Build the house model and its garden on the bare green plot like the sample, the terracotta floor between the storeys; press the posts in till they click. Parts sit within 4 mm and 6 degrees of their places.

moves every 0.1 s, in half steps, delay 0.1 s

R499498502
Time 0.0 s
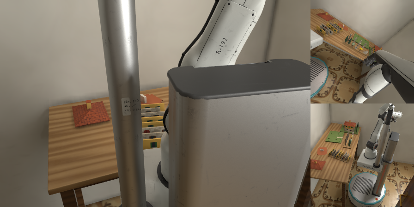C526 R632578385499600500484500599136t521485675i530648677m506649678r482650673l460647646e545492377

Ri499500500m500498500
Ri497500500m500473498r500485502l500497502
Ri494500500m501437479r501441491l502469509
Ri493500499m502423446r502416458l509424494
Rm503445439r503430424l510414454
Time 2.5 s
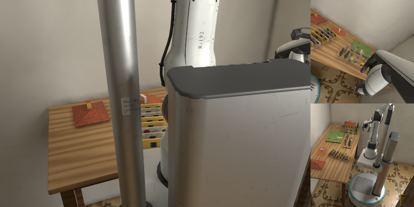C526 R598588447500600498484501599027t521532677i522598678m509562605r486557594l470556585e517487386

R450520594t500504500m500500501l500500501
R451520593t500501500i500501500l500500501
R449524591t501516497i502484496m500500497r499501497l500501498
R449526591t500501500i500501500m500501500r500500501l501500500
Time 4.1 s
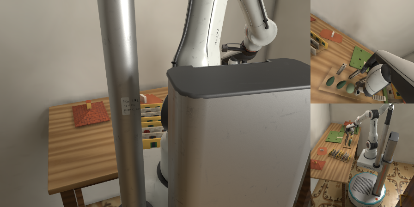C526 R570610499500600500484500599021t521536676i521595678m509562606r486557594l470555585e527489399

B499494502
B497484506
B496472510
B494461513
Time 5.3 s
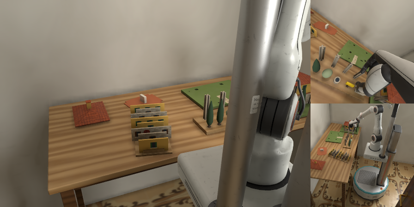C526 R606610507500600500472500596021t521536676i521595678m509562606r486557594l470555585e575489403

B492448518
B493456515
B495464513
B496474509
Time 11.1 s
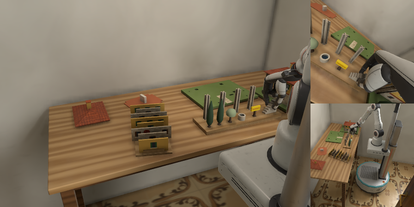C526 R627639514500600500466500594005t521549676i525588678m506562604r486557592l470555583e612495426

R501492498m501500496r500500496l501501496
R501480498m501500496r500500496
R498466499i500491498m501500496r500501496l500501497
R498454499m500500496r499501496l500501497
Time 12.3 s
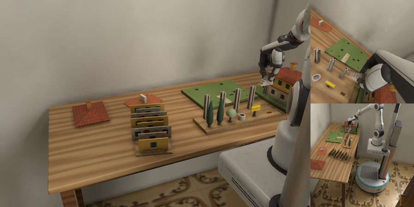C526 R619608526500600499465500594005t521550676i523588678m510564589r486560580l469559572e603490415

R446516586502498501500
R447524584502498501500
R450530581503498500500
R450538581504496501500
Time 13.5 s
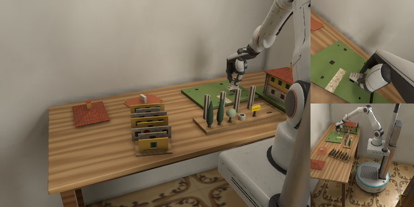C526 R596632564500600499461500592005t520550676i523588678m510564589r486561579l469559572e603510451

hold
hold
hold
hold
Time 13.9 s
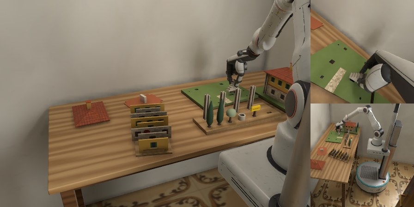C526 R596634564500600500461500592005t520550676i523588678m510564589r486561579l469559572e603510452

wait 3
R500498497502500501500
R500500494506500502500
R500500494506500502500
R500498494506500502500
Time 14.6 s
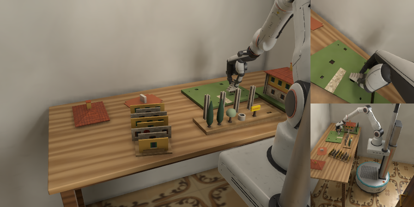C526 R596634564499600502461498592005t520550676i523588678m510564589r486561579l469559572e603510451

R500500494506500502500
R501500493506500502500
R501500493506500502500
R501502493506500502500
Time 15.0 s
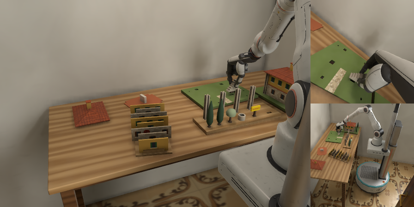C526 R596634564497600506461493592005t520550676i523588678m510564589r486561579l469559572e603509450

R500504494505500504500t501509498i501490497
R500504494505500504500
R501506496506500502500
R501508496
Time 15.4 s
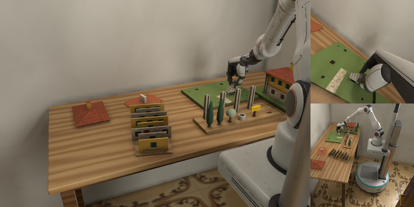C526 R596635563495599510461489591005t520549676i523588678m510564589r486561579l469559572e604509450

R501510496
R500510497
R498510499
R498510499
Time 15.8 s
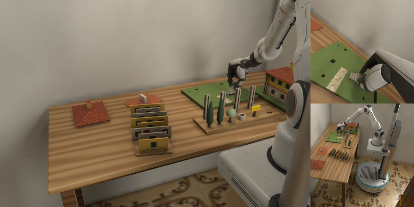C526 R596637563494599511461487591005t519549676i523587678m510564589r486561579l469559572e605509451

R498510499
R500508497
R500504497
hold
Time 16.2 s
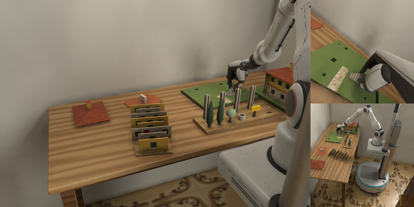C526 R596640563494599511461487591005t519549676i523587678m510564589r486561579l469559572e605510452

hold
Rt500505499i500495499
Rt501500500i500499500
Rt500499500i500501500
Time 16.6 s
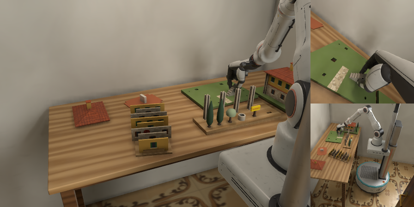C526 R596640563494599511461487591006t519549676i523588678m510564589r486561579l469559572e605510452

Rt500498500i500501500
Rt500498500i500502500
Rt500497500i500503500
Rt501490500i500508500m500497504r500498505l501498503
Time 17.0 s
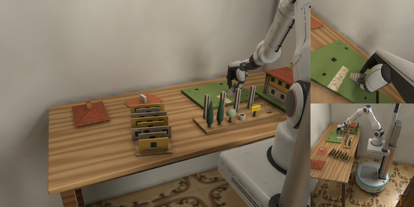C526 R596640563494599511461487591009t519547677i523590678m510564589r486561579l469559572e605511452

Ri499506500m500499505l501496505
Rt502493500i499503500m499498512r500497510l501497508
Rm499499510r500499506
Rm500497506r499500505l501499504
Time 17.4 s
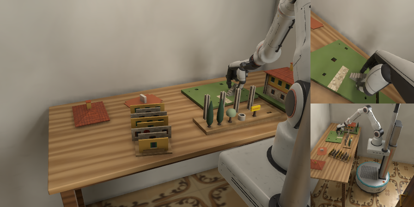C526 R596640563494599511461487591021t520537677i522596678m509562595r486559586l469556578e605511452

Rm500500503r500500503l501500502
Rm500501503r500500503l500500503
Rm500501503r500500503l500500502
R501488498m500501503r500499502l500500502
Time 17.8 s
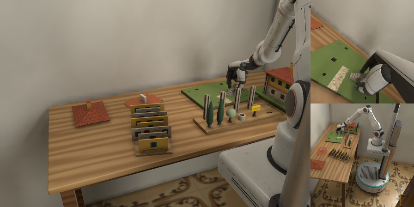C526 R596640563494599511461487591020t521537677i522596678m509561603r486558591l470555582e605511452

R501470498
R501448496r500499501
R501430490
R504420477497502500500
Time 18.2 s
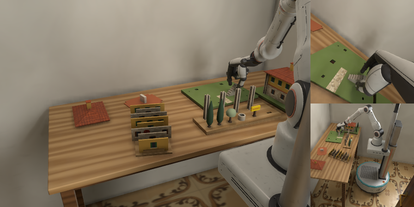C526 R596634562494599512461487591021t521537677i522596678m509562605r486557594l469555584e604508449

R508416457493502499500
R513424437490502499500
R516436421490502496500
R520450411491502495500
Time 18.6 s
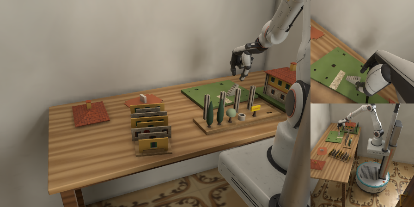C526 R598617554495599509463490592021t521537677i522596678m509562606r486557594l469555584e603498436

R519458408493502496500
R518468407493504496500
R518482410493504496500
R516504427491502498500
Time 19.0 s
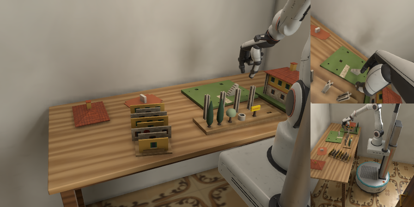C526 R602608535498600505465495593021t521537677i522596678m509562606r486557594l469555584e600490417

R511524451491500498500
R505532476
R502526491
R503516497
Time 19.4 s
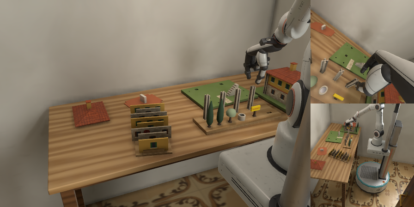C526 R604611523500600502466498594021t521537677i522596678m509562606r486557594l469555584e599489410

R500510497
hold
hold
hold
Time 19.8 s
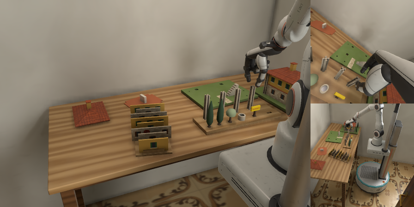C526 R604614523500600501466499594021t521537677i522596678m509562606r486557594l469555584e600489412

R501512498
R503524500497502500500
R501530498
R500526500500500500500
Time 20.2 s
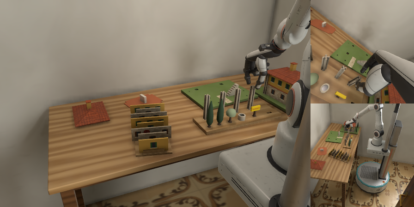C526 R605617523500600499467501594021t521537677i522596678m509562606r486557594l469555584e600490414

R498522499
R500514497
R500508497
hold
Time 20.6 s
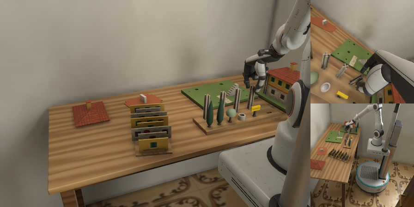C526 R605622523500600499466500594021t521537677i522596678m509562606r486557594l469555584e601490417

R500498500
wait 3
Rt500505500i499495500
hold
Ri500494500
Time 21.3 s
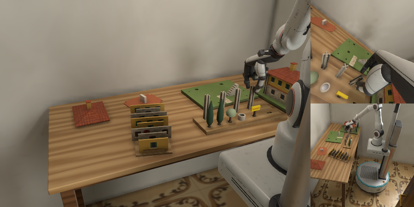C526 R605622523500600500466500594017t521539677i521594678m509562606r486557594l469555584e601491417

Rt500504500i501494500
Rt500504500i501494500
Rt500504500i500494500
Rt500504500i500494500
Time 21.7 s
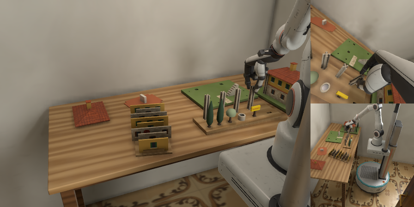C526 R605622523500600500466500594009t521544677i522587678m509562606r486557594l469555584e601491417

Rt500504500i501494500
Rt500504500i501494500
Rt500502499i501497499m500500499
Rt501506498i501493497m500500496r500501497l501501498
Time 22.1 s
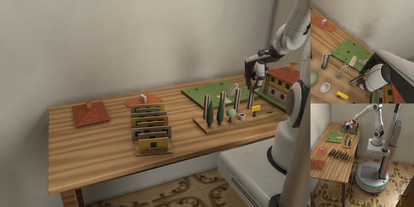C526 R605622523500600500466500594004t521546677i523582679m509562606r486557594l469555584e601491417

Rt501508498i501493497m500499495r500500496l501501496
R501492498t501509498i501492498m500500495r500500496
R501480498m500500495r500500496l501501496
R500464500m500500495r500500496l501501497
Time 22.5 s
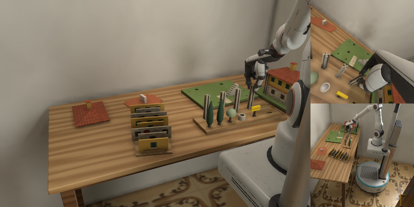C526 R605621523500600500466500594003t522547677i523582679m509562600r486557590l470556581e601490417

R499454502m500500496r500500496l501501497
R494442516t500507498m500500496r500501496l500501497
R490434542m500500496r500501496l500501497
R486438570497498500500m500500496r499501496l500501497
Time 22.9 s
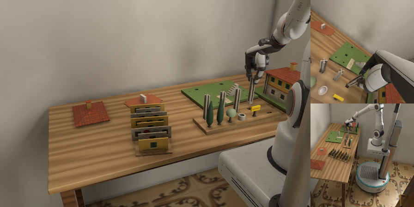C526 R604610526500600500466500594003t521547677i523582679m509562595r486558585l470558576e599489412

R480458589497496500500t501508498m500501496r499501496l500501497
R478478601
R477488605503498500500
R479492603504498501500m500501498r500502499l500500499
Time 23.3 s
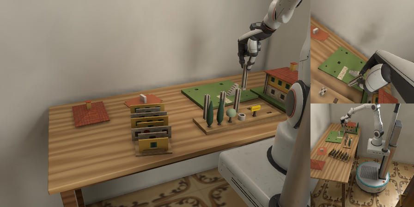C526 R600602546500600498465502594004t521547677i523581679m509563590r486559581l469559573e600493423

R477492602504498501500
R477492605504498501500
R477492602504496501500
R479494603
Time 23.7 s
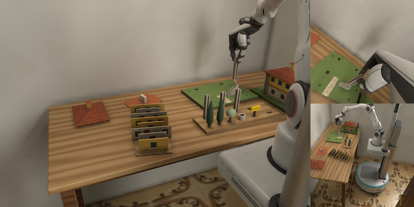C526 R595601569500600498463502593004t521547677i523581679m509564589r486560580l469559572e601502441

R479498603504498501500
R478510598
R479530594504498501500
R483548571
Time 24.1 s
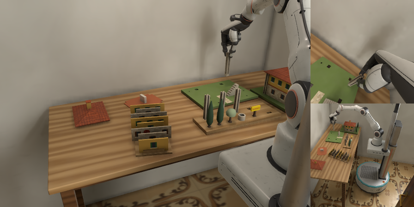C526 R590602591500600498461502592004t521547677i523581679m509564589r486560580l469559572e600518460

R490556539506498500500
R495548517
R499536504
R500520500
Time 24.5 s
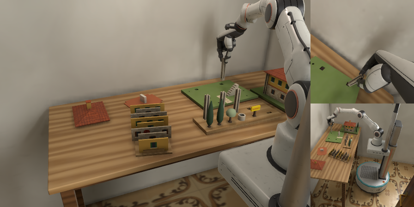C526 R589613600500600499460501592004t521547677i523581679m509564589r486560580l469559572e600532470

R500506497
R500500497500500500500
R500498497
hold
